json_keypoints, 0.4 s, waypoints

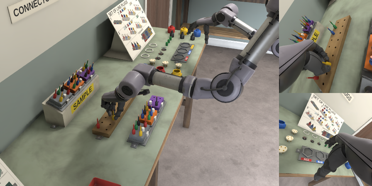R 514 -233 142, 23 0 -97, 97 -10 23, 96, tips 15 -12 123, 26 105 124, 5 106 125, -16 106 122, -40 102 103. L 541 477 46, 8 19 -98, -92 39 0, 17, tips 15 -31 124, 22 -63 126, 5 -63 125, -11 -40 66, -27 -38 59. Base. Camera -78 1185 786, 47 -68 -56, -82 -57 0
{"right": {"points": [486.4, -233.0, 258.5, 457.6, -227.3, 128.5, 570.1, -238.4, 154.9], "thumb": [15.0, -12.1, 123.1], "index": [25.9, 105.4, 124.4], "middle": [5.0, 106.3, 125.3], "ring": [-16.1, 106.2, 121.7], "little": [-39.7, 102.0, 103.2]}, "left": {"points": [531.0, 454.6, 163.1, 523.8, 484.1, 45.6, 557.7, 469.7, 45.7], "thumb": [14.8, -31.1, 124.1], "index": [21.9, -62.9, 125.8], "middle": [5.0, -62.9, 125.3], "ring": [-11.3, -39.8, 66.2], "little": [-27.1, -37.8, 59.0]}, "base": [0.0, 0.0, 0.000]}

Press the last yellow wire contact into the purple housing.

{"right": {"points": [486.4, -233.0, 258.5, 457.6, -227.2, 128.5, 570.0, -238.3, 154.9]}, "left": {"points": [530.8, 454.3, 160.3, 527.1, 483.0, 42.9, 554.5, 471.3, 43.0], "thumb": [14.8, -34.6, 124.1], "index": [21.4, -57.4, 124.8], "middle": [5.0, -58.4, 125.3], "ring": [-11.5, -39.8, 65.5], "little": [-27.4, -37.8, 58.8]}, "base": [0.1, -0.1, 0.000]}
